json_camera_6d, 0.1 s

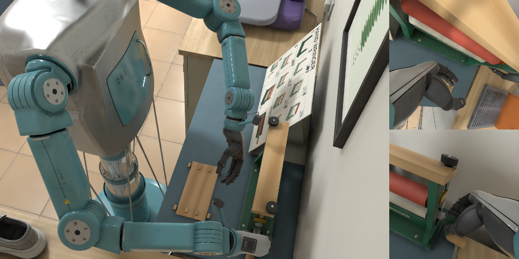R 162 297 1064, 15 23 96, 96 21 -20, 24, tips 15 27 124, 24 66 126, 6 65 126. L 82 131 1141, -49 80 -35, -36 -55 -75, 44, tips 15 -17 124, 23 -76 125, 6 -77 125. Base. Camera 1145, 0 -60 -80
{"right": {"position": [0.162, 0.297, 1.064], "rotation": [0.252, -0.950, 0.187, 0.956, 0.213, -0.202], "gripper": 0.024, "thumb": [0.015, 0.027, 0.124], "index": [0.024, 0.066, 0.126], "middle": [0.006, 0.065, 0.126]}, "left": {"position": [0.082, 0.131, 1.141], "rotation": [0.792, 0.241, -0.561, -0.363, -0.553, -0.750], "gripper": 0.044, "thumb": [0.015, -0.017, 0.124], "index": [0.023, -0.076, 0.125], "middle": [0.006, -0.077, 0.125]}, "base": [0.000, 0.000, 0.000]}

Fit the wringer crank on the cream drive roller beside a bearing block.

{"right": {"position": [0.159, 0.316, 1.051], "rotation": [0.247, -0.957, 0.154, 0.957, 0.215, -0.196], "gripper": 0.038, "thumb": [0.015, 0.020, 0.124], "index": [0.024, 0.072, 0.126], "middle": [0.006, 0.073, 0.126]}, "left": {"position": [0.082, 0.131, 1.141], "rotation": [0.792, 0.241, -0.561, -0.363, -0.553, -0.750], "gripper": 0.044, "thumb": [0.015, -0.017, 0.124], "index": [0.023, -0.076, 0.125], "middle": [0.006, -0.077, 0.125]}, "base": [0.000, 0.000, 0.000]}
